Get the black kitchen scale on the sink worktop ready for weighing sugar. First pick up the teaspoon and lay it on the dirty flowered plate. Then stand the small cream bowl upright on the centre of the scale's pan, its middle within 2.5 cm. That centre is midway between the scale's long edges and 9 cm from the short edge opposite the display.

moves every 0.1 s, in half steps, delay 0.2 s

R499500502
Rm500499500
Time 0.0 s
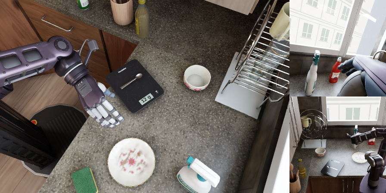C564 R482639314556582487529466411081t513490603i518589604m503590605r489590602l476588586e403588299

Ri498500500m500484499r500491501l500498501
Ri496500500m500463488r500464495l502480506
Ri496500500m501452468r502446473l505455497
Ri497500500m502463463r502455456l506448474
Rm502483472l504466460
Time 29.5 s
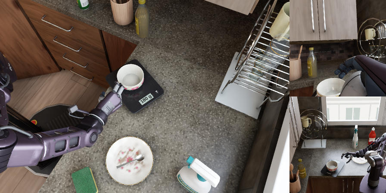C564 R470680349491557582584461536050t512508604i520570605m506570605r492534555l482533550e420616281

done
